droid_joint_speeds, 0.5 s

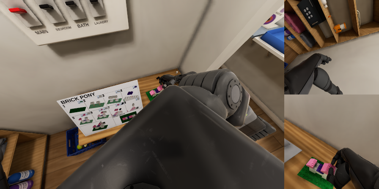R joints -52 28 37 123 59 -45 5, 213 -422 837, 11 28 -95, 95 -30 3, 3, tips 18 33 106, 18 59 107, 6 43 74, -10 40 66, -22 39 59. L joints 11 37 -9 122 -16 -62 163, 533 356 1128, 97 -21 14, -25 -88 40, 96, tips 15 12 123, 21 -106 124, 4 -106 125, -13 -107 122, -28 -104 102. Torso joints 364. Base. Head -44 62. Camera 37 -45 1437, 34 -33 -88, -69 -72 0

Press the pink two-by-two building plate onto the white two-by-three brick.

[0.00, 0.00, -0.01, -0.01, 0.00, 0.01, -0.01, 0.96, 0.000, 0.000, 0.000, 0.000, 0.003, 0.001, 0.000, 0.000, 0.000, 0.000, 0.000, 0.000, 0.000, 0.000, 0.000, 0.00, 0.00, 0.00, 0.00, 0.00, 0.00, 0.00, 0.00, 0.000, 0.000, 0.000, 0.000, 0.000, 0.000, 0.000, 0.000, 0.000, 0.000, 0.000, 0.000, 0.000, 0.000, 0.000, 0.000, 0.000, 0.000, 0.000, 0.00, 0.00]
